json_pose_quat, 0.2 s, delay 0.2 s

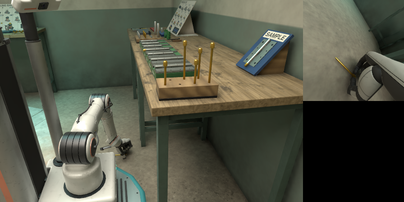R 235 656 -1, 31 -4 -95, 12 99 0, 3, tips 25 50 152, 25 86 154, 9 62 99, -14 57 88, -30 56 80. Base. Camera 244 -710 1118, 13 89 -43, 99 -16 -2
{"arm": {"position": [0.235, 0.656, -0.001], "rotation": [0.156, 0.061, 0.986, -0.011], "gripper": 0.003, "thumb": [0.025, 0.050, 0.152], "index": [0.025, 0.086, 0.154], "middle": [0.009, 0.062, 0.099], "ring": [-0.014, 0.057, 0.088], "little": [-0.030, 0.056, 0.080]}, "base": [0.000, 0.000, 0.000]}

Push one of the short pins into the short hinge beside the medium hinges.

{"arm": {"position": [0.234, 0.656, 0.000], "rotation": [0.156, 0.061, 0.986, -0.012], "gripper": 0.011, "thumb": [0.024, 0.043, 0.154], "index": [0.024, 0.090, 0.157], "middle": [0.008, 0.062, 0.105], "ring": [-0.014, 0.057, 0.094], "little": [-0.030, 0.056, 0.084]}}
